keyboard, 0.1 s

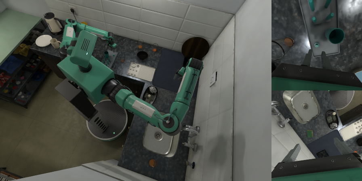R 365 860 473, 0 100 0, -79 0 62, 110. L -218 1278 1108, 1 100 0, -78 1 63, 30. Base. Camera 2223, 3 91 42, 100 -4 0

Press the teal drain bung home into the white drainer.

L> a1 f14 w1
